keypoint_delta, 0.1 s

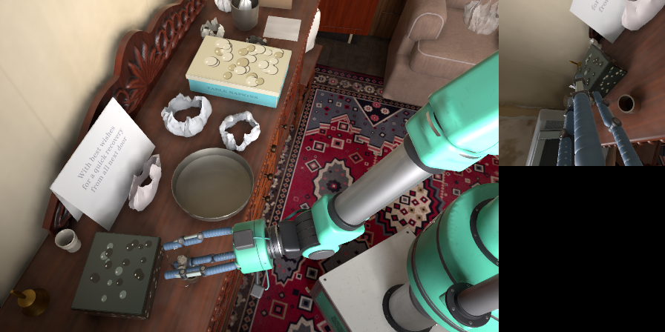R -147 735 239, -97 23 -11, -1 39 92, 51. Camera 871, 1 84 54, 100 -1 0

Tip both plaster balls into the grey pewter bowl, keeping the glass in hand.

R509495537493504532506508504
